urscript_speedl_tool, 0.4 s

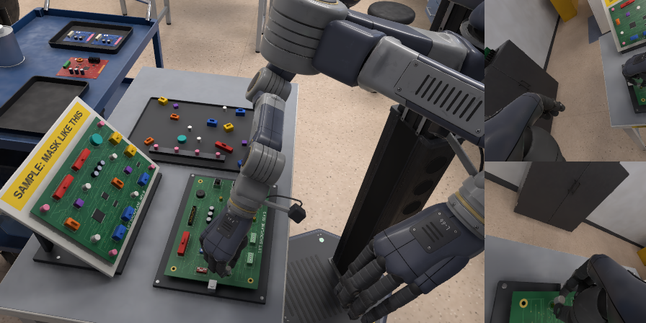R -4 694 389, -1 100 0, -62 -1 -78, 2, tips 15 35 125, 16 59 125, 7 43 72, -10 40 65, -21 40 58. L 200 444 237, 0 100 0, 94 0 33, 96, tips 15 12 123, 21 -106 124, 4 -106 125, -13 -107 122, -28 -104 102. Base. Camera 751, 3 70 71, 100 -4 0

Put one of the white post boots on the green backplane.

speedl(in_tool([-0.003, -0.003, 0.002, 0.00, 0.00, 0.00]), a=5) # right
rq_move(255) # right
set_thumb([0.000, 0.000, 0.000]) # right
set_index([0.000, 0.000, 0.000]) # right
set_middle([0.000, 0.000, 0.000]) # right
set_ring([0.000, 0.000, 0.000]) # right
set_little([0.000, 0.000, 0.000]) # right
speedl(in_tool([0.000, 0.000, 0.000, 0.00, 0.00, 0.00]), a=5) # left
rq_move(0) # left
set_thumb([0.000, 0.000, 0.000]) # left
set_index([0.000, 0.000, 0.000]) # left
set_middle([0.000, 0.000, 0.000]) # left
set_ring([0.000, 0.000, 0.000]) # left
set_little([0.000, 0.000, 0.000]) # left
set_base([0.000, 0.000, 0.000])
